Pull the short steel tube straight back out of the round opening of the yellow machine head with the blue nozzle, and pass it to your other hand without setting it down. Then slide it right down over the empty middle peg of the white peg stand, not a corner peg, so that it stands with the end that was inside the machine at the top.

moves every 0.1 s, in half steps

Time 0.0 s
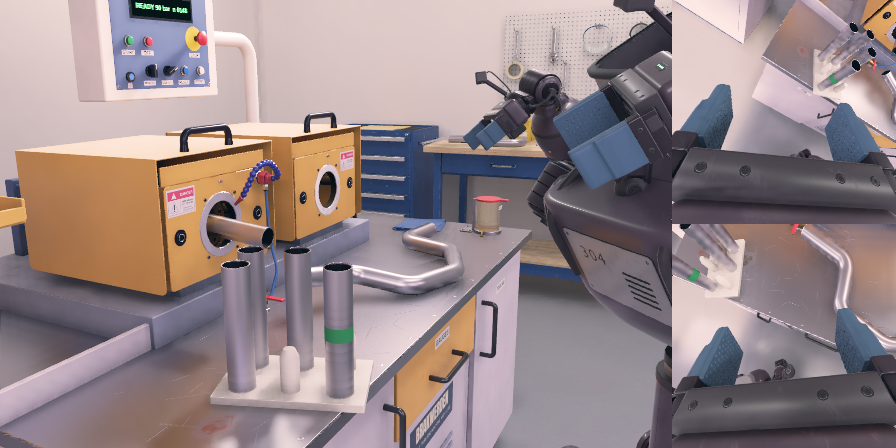C513 R573544592424564490495510599094e656582622 L553523395419553526518480596094e624561333

hold
R494504500499498498500e448524526
R487508500499498496500e366552559
R481504506500502497500e306554568
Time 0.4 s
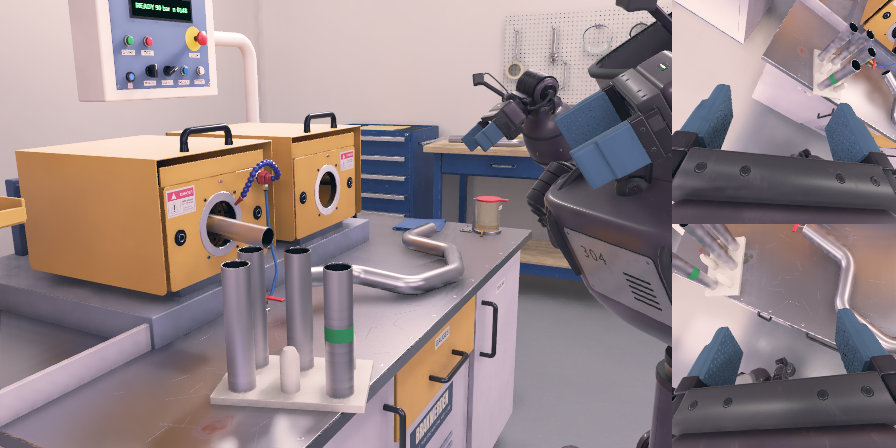C513 R571545593425565489494511599094e644587628 L553523395419553526518480596094e624561333

R480496507503504500500e350524543
R483494504503504500500e436500518
R484498503502504499500e491492505
R457500511503506497500e523470502
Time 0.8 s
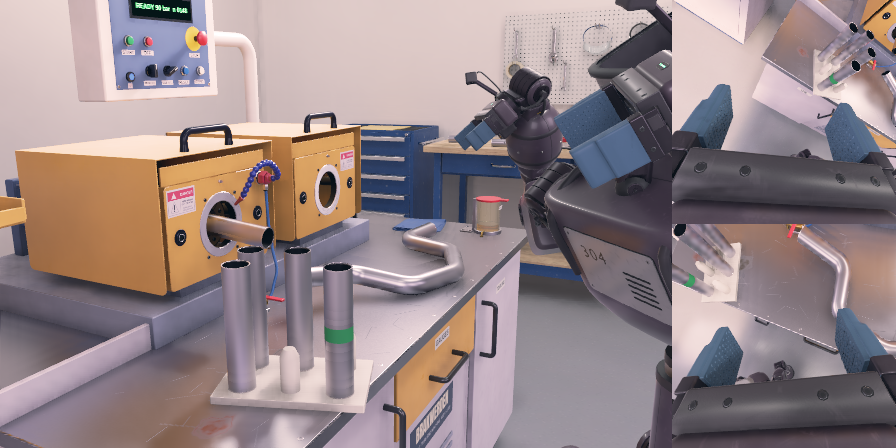C513 R567544594424564492498509600094e625590634 L554523395419553526518481596094e624561334

R419502519506510495500e532446507
R396504523508514494500e505436515
R391502527507514496500e473440518
R388502529507514496500e453442519
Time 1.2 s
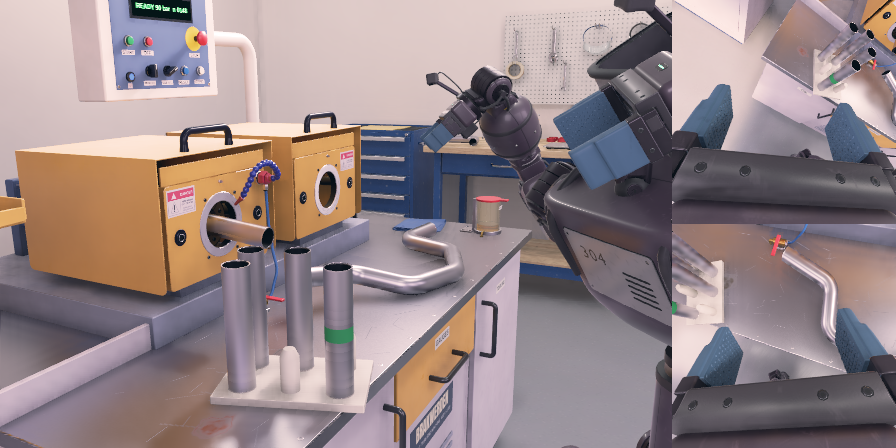C513 R546545599427568502507504600094e626578636 L553523395419553526518481596094e624561334

R389504527509514495500
R391510517509516495500
R394518509507516496500
R395530497509516495500
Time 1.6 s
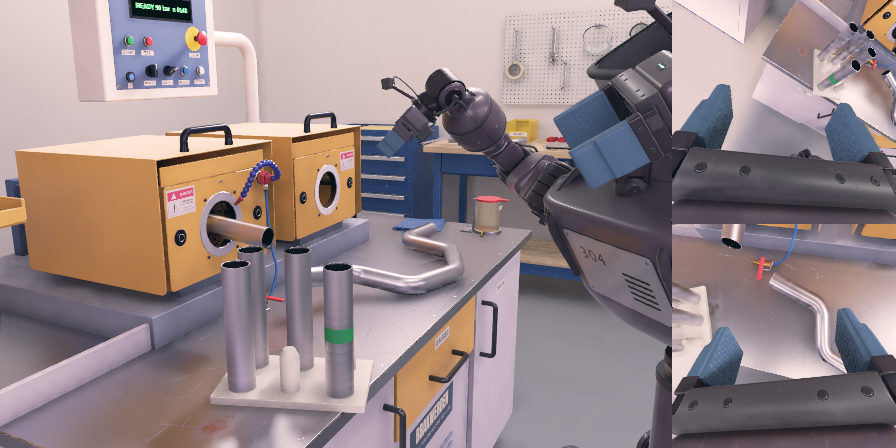C513 R523548602431571514518498598094e613565639 L553523395419553526518481596094e624561333

R396540486508516494500
R398546482508516494500
R399548481509516495500
R401548479509516495500
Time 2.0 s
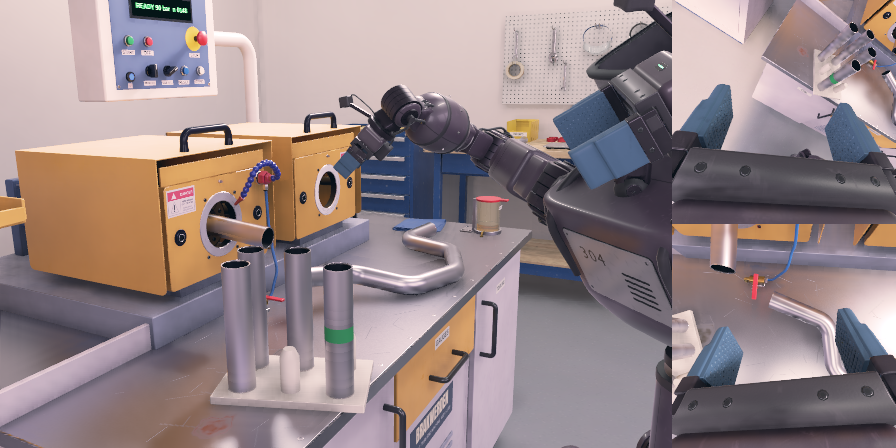C513 R501558598437573526528491595094e596554639 L553523395419553526518481596094e624561333

R403548475509516495500
R406552473509516495500 L492506499502502499500
R406554470509516495500 L480516501502506496500
R408558466508516494500 L463528503505510493500
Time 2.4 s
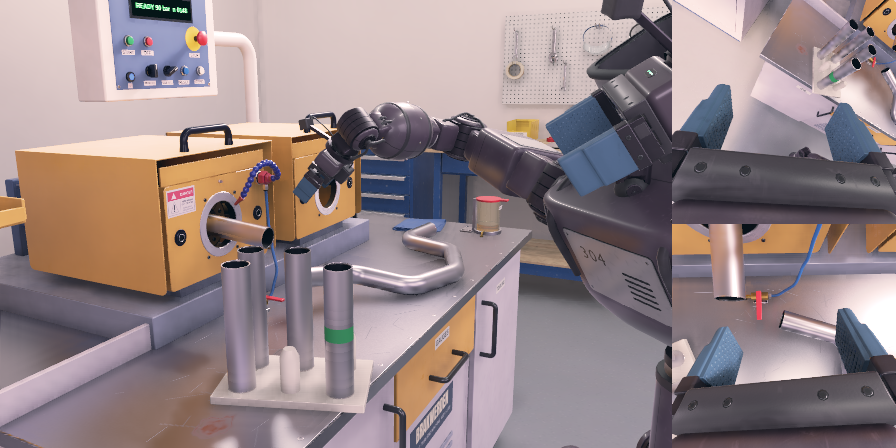C513 R481569593444574538539483591094e575544633 L550525395421555528520479596094e623562333

R409558464508516494500 L449538502507514489500
R412556465508514494500 L443544501507516489500
R413556466509514495500 L444544503507518489500
R429548472507512496500 L453538503507516489500
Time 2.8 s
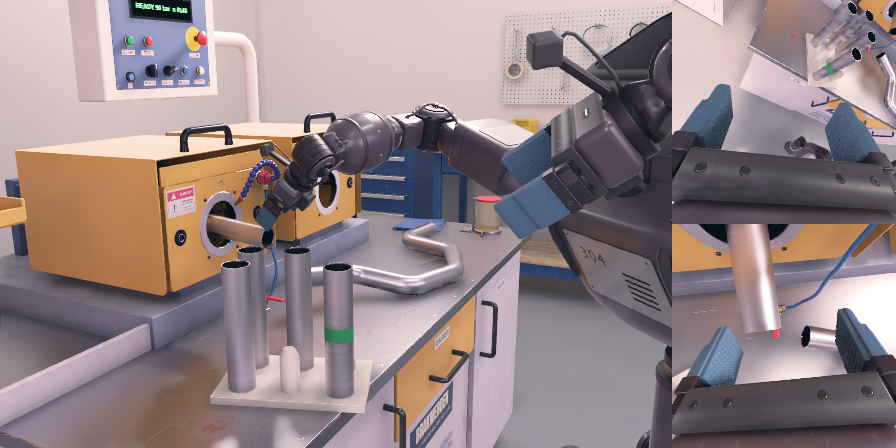C513 R463581586452573548547476585094e554536620 L539534396430559540530473591094e620564334

R445536476503510497500 L464528501505510493500
R470518486502506499500 L481514503503506497500
R489504493
hold
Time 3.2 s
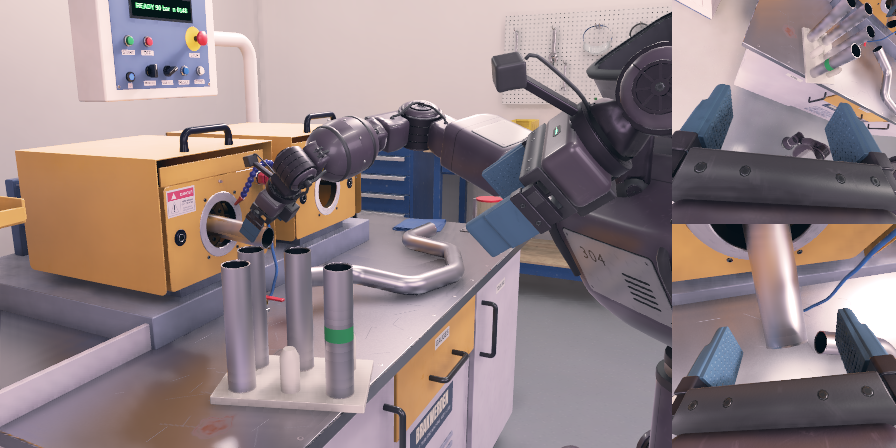C513 R458585583455573551550474582094e546534612 L535537396433560544533470590094e617566334

L500500500
R498502501 L499502498
R495510504
R491518511
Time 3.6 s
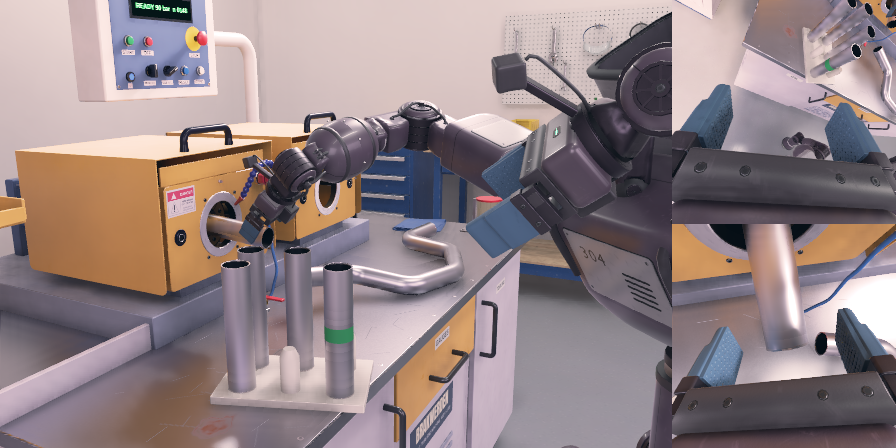C513 R457586584455573551550474583094e545534612 L535537396433560544533470590094e617566334

R485532516500498500500
R478542521500496500460
R480540520500496500460
R486532517498498501460
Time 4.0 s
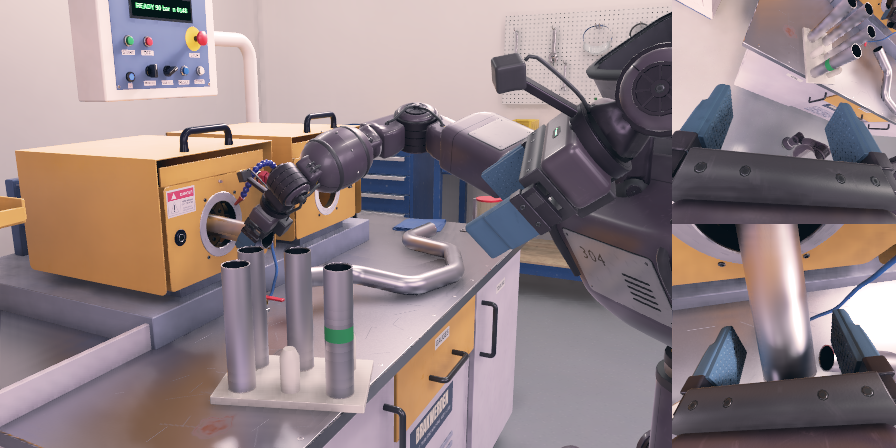C513 R453594588454574550548474584079e544535611 L535537396433560544532470590094e617566334

R492518509498498501460
R497508505500500500460
R498502501500500500460
R499500498500500500460
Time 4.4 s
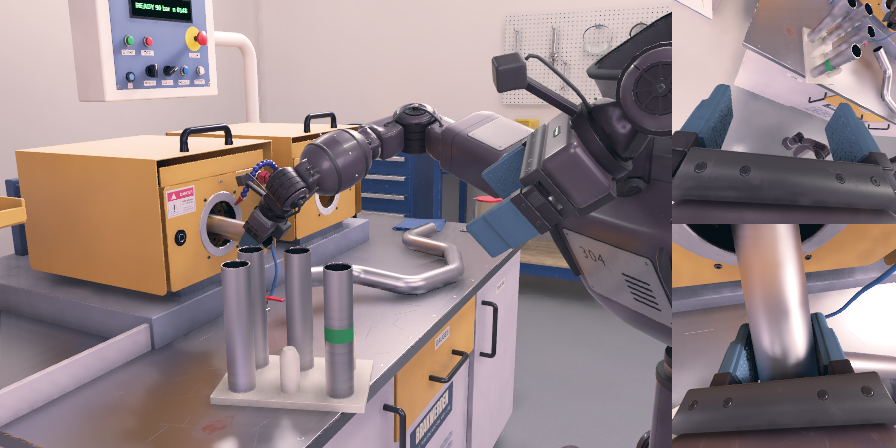C513 R452596589453574549548475584048e543536611 L535537396433560544532470590094e617566334

R502498499500500500460
R500500497500500500490
R500500497500498500490
R502500499500498500490
hold
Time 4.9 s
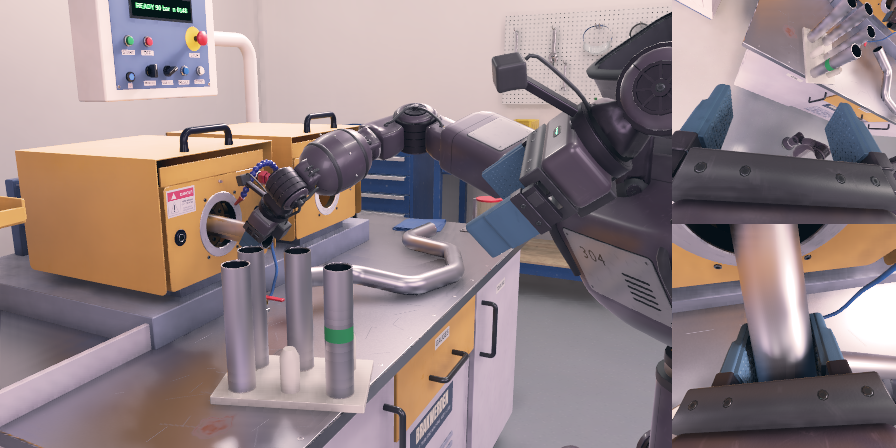C513 R452596589453574549548475584048e543536611 L535537396433560544532470590094e617566334

hold
R515498490
R531498481
R551498470
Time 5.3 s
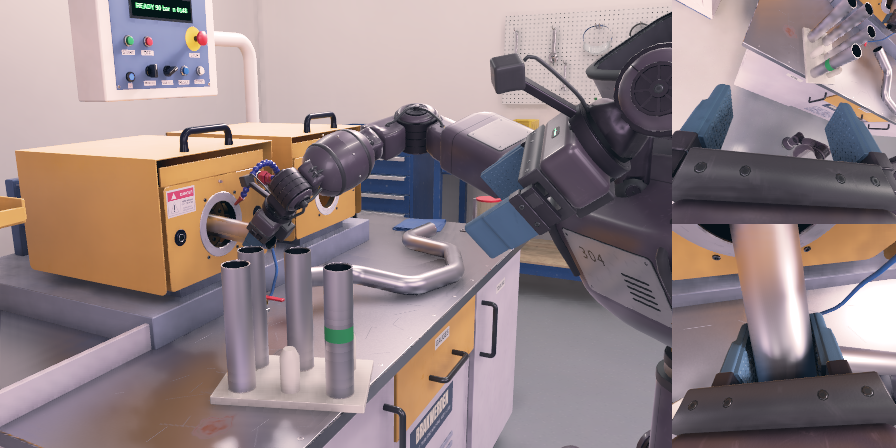C513 R456596587453574549548474584048e545536612 L535537396433560544532470590094e617566334

R562496465500500500500
R570498462
R573498462 L500500503
R570496459 L492496515502500499500
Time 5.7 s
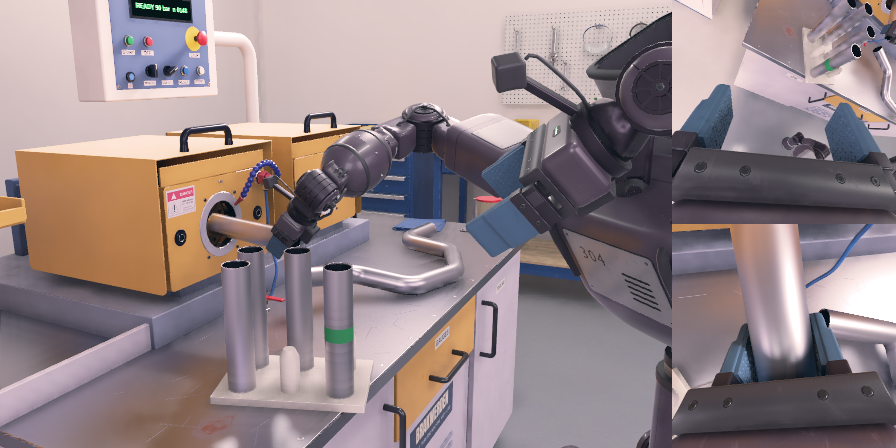C513 R470596579454574549548475584048e549536616 L535537396433560544533470590094e617566334

R566492460500498503500 L483492530502502496500
R547482457500490506500 L472486547505506493500
R529470454498484510500 L464482562506508492500
R510452450496476514500 L456480572508508494500
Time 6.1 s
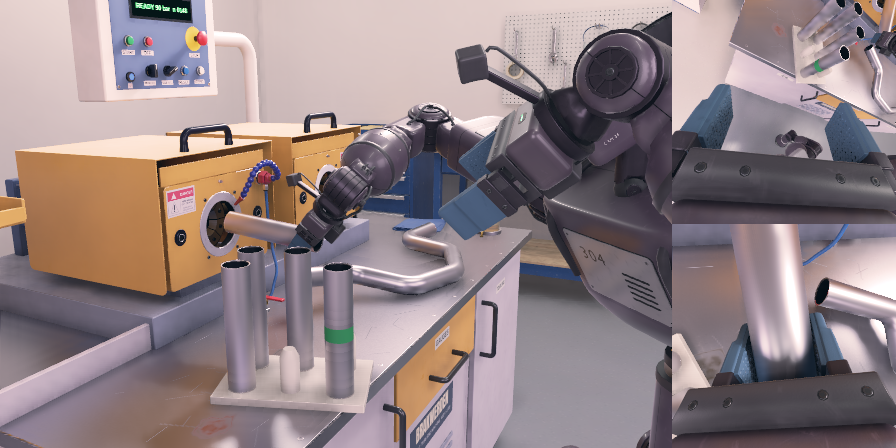C513 R481593570448573545543477587048e552536618 L529534406438561548534466588094e606560336

R496440446494470518500 L454478579506508492500
R492436444494468521500 L455476580506508492500
R490436445494468521500 L454476581508508494500
R492436444494466521500 L454476581509508492500
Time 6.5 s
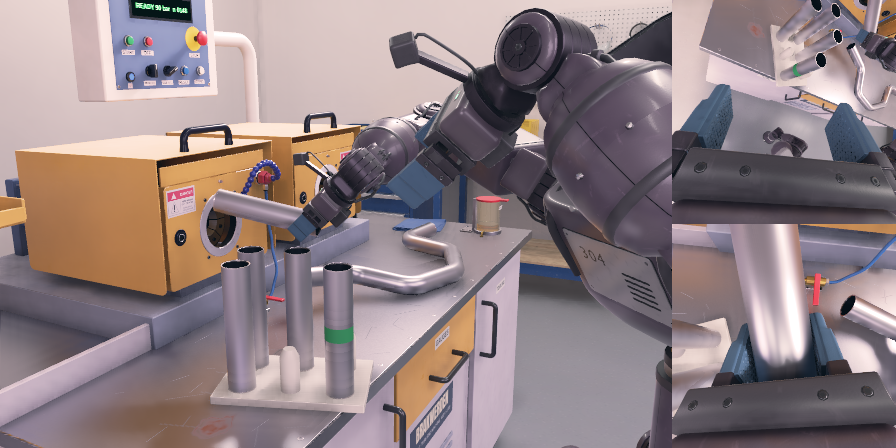C513 R480580559431567527524486596048e554535620 L519529423444562555537460584094e584558345

R490434442494466521500 L454476581506508492500
R494440447494466521500 L455476580506508492500
R500446450491466521500 L454476579508508494500
R508456457491468521500 L454476579508508494500
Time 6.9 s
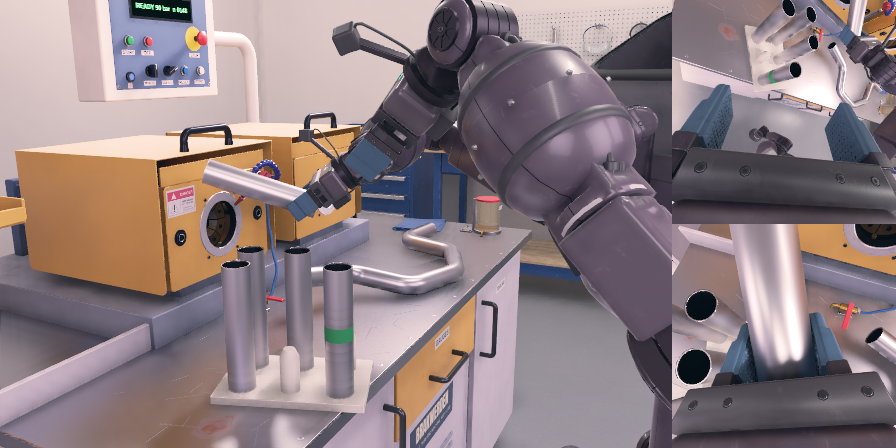C513 R478568547418557504500492600048e557536621 L509524440452563561540453579094e566554358

R514464464494468521500 L455476580508510491500
R520470468494466521500e532510520 L455476580508508491500
R521474469491466521500e532508520 L454478581508508494500
R524476469491468521500 L455476580508508494500
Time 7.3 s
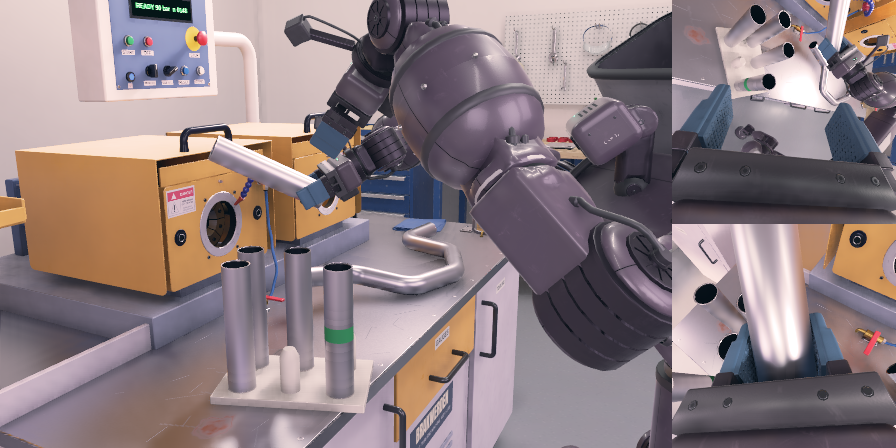C513 R482561539413545481476495597048e562537625 L499519457461562568541446573094e553549373

R524476469493468519500 L454478579508508494500
R524476469493466519500 L451476578508508494500
R525474471493466519500 L454474579509508492500
R527472470493466519500 L455474580508508491500
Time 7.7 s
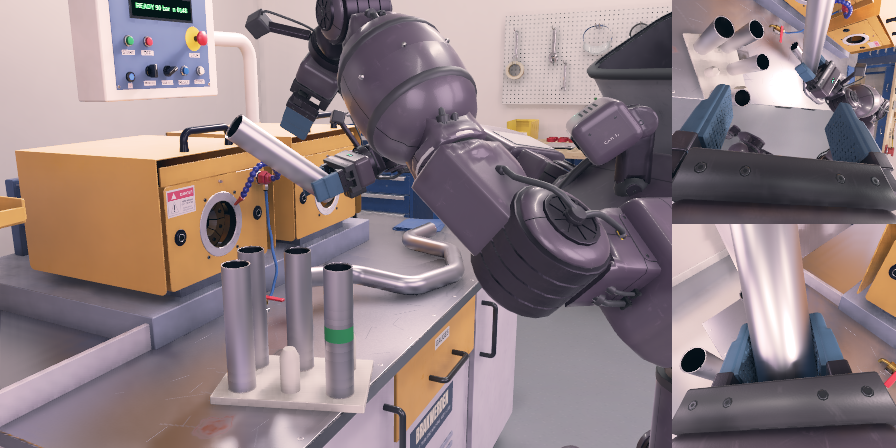C513 R487556532415531457453495588048e567540629 L489514474469560574542440567094e544545390

R527474470493468519500 L454476579506508492500
R525476471493468519500 L456476574508506494500
R524476472491468518500 L459476569508506494500
R520480478492474515500 L467480557506506495500
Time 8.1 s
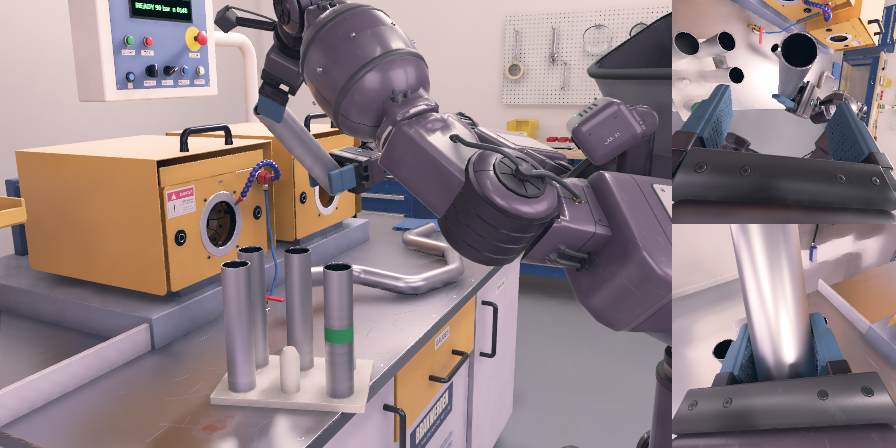C513 R493551526425518436434491575048e570542631 L480509490478558578542434562094e539538410

R515484484493482511500 L477486541503504497500
R508492491497490505500 L487494519
L495496504503500500500
hold
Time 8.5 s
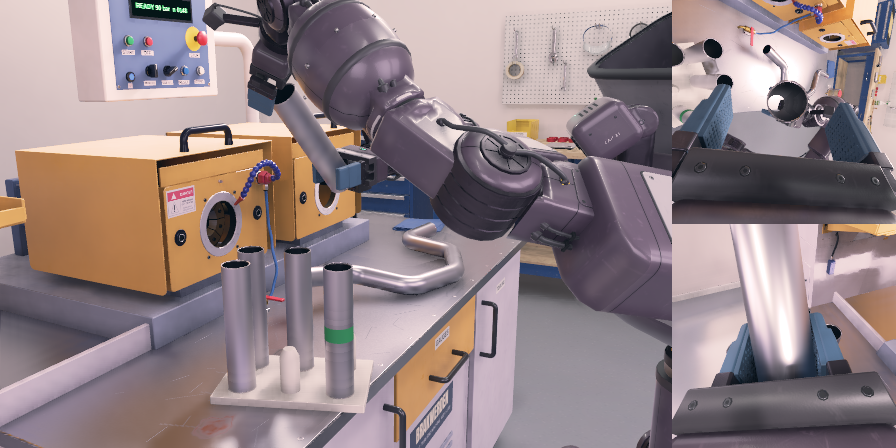C513 R495550523431513429428490569048e571543631 L476507496480557579542432560094e538535417

R500496500498500501500
hold
hold
R501498502498500501500 L500500500
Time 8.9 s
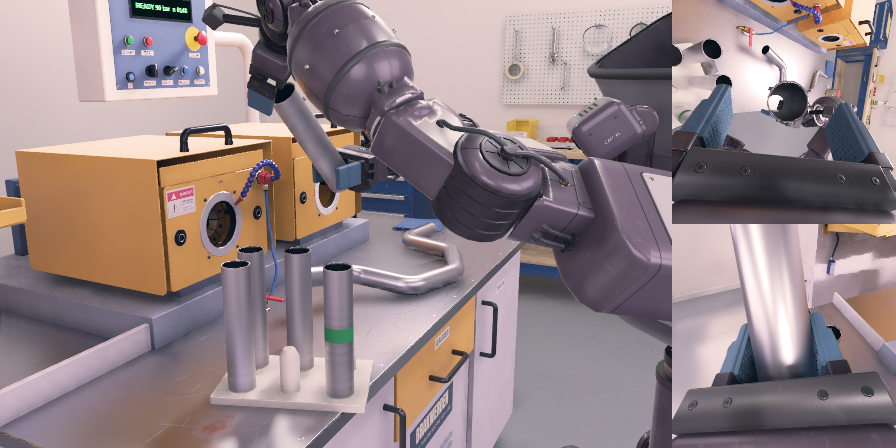C513 R495549523431513429428490569048e571543631 L476507496480557580542432559094e538535417

L500504506
L502510514
L504518526
R500498500 L504526539497500500500
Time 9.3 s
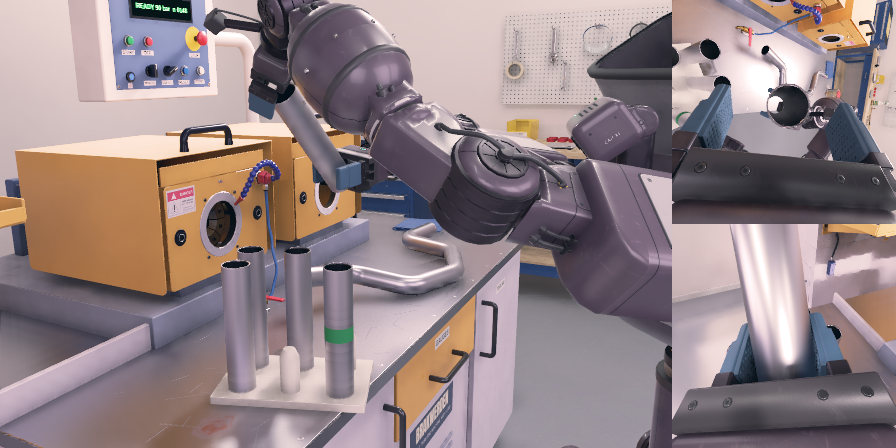C513 R495549523431513429428490569048e571543631 L476509499480557580542432559094e538536418

L505528543497502500460
L504524536500502500460
L504516523500500500460
hold
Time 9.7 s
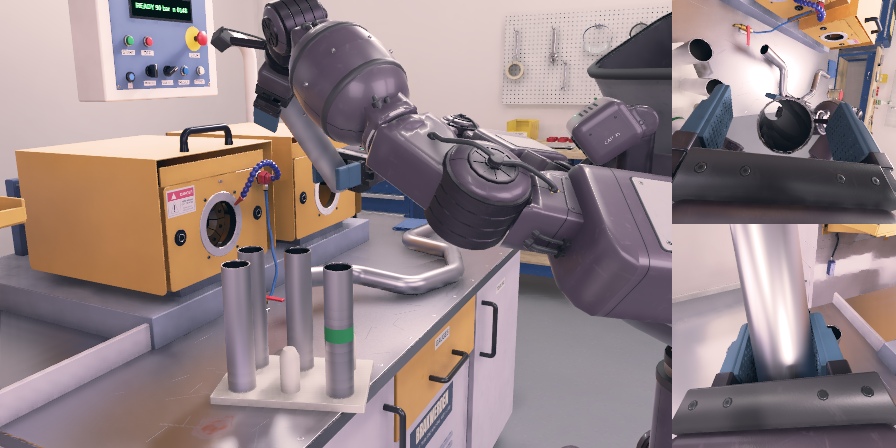C513 R495550523431513429428490569048e571543631 L477514506481558579543432560093e537538421

L501500502
L502500499500500500460
L499500498500500500460
L500500500500500500460
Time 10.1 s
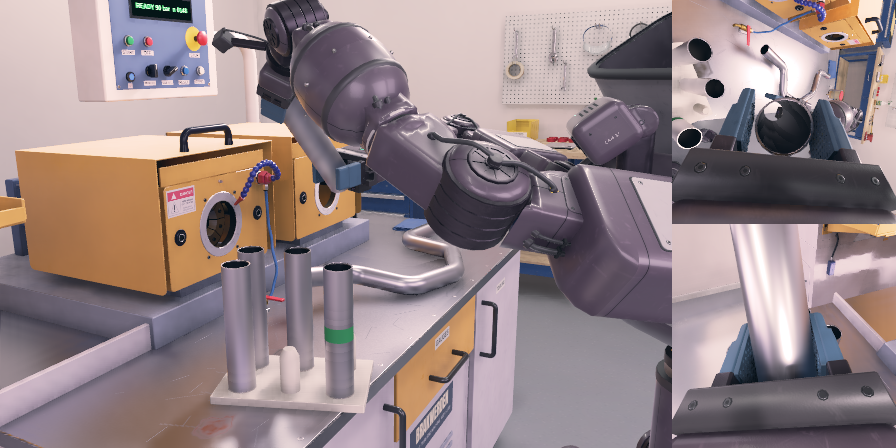C513 R495550523431513429428490569048e571543631 L477515507481558579542432560048e537538422

L500500500500500500460
L502500499500500500490
L500500500500500500490
L500500500500500500490
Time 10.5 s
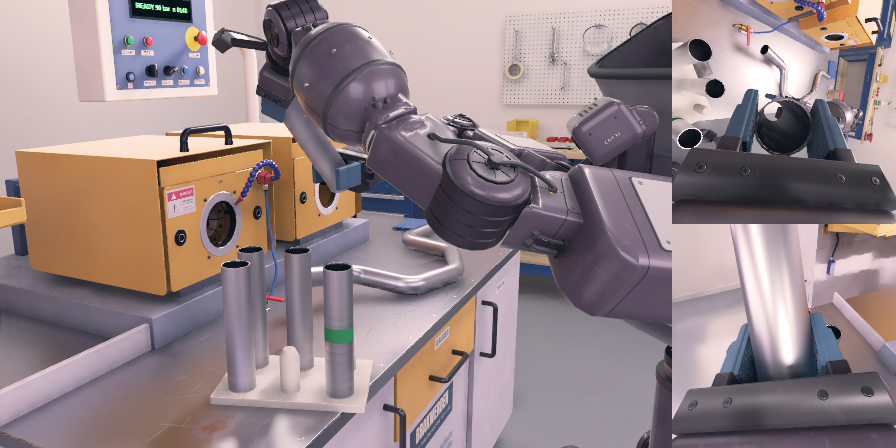C513 R495550523431513429428490569048e571543631 L477515507481558579542432560048e537538421

hold
hold
R500498500500500500532
R500498500
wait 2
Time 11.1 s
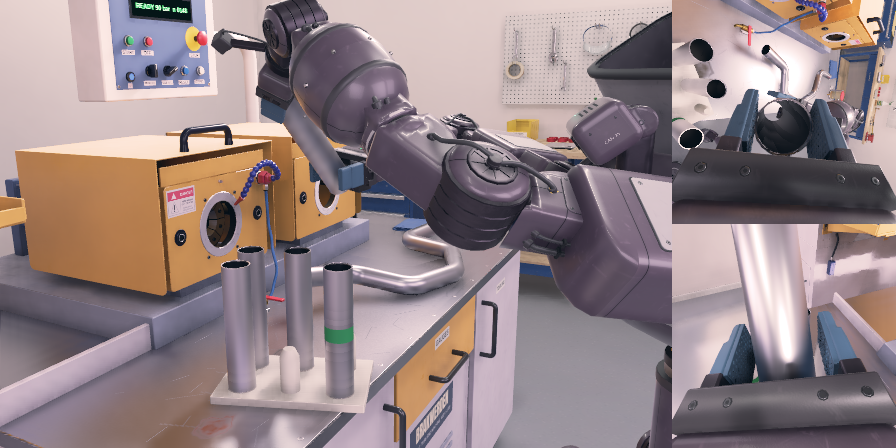C513 R495549523431513429428490569069e571543631 L477515507481559579543433560048e537539422

hold
hold
R508500506500500500514
R521496522e534506516
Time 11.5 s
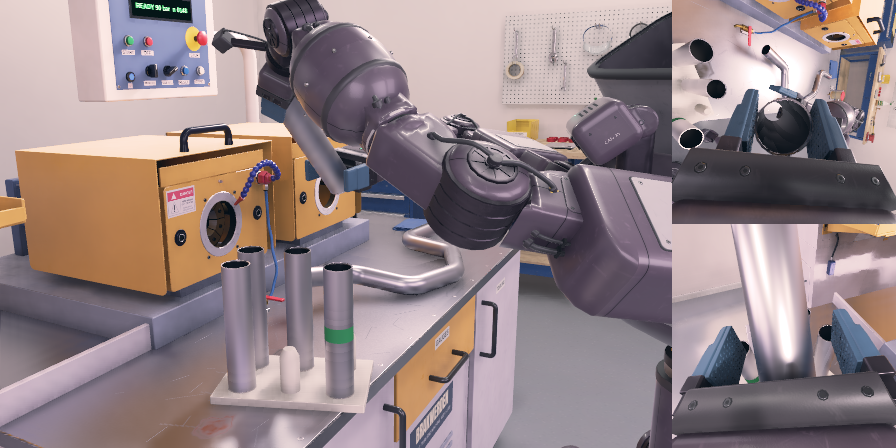C513 R495549524431513429428490569093e571544631 L477515507481558579543433560048e537538422

R535492538e561502522
R545492556503500497500e587496525
R546492563506500495500e598490522
R532492557506500495500e584476512 L502498499498500501500
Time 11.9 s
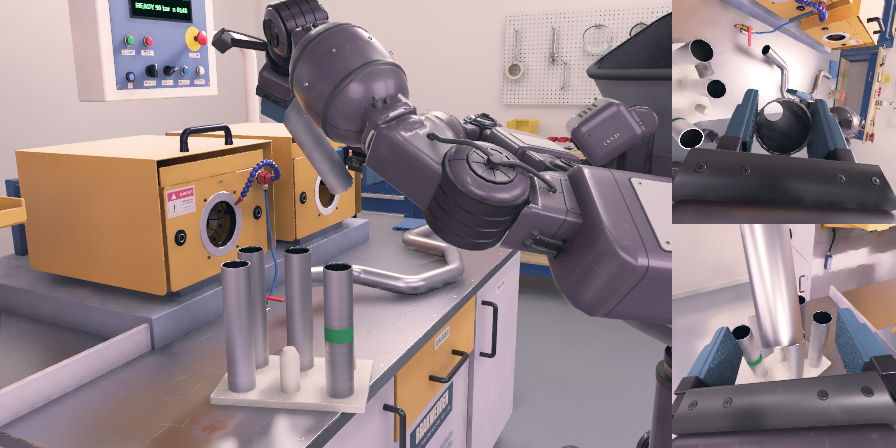C513 R504548535431515430428490569094e588543636 L477515506481558579543433561048e537538421

R519494544508500494500e565462502 L502500499497500503500
R512496539509502492500e554456496 L499502496497500503500
R511496538508502494500e550468494 L496504495497500503500
R511494541508502494500e543498501 L500500494492500506500
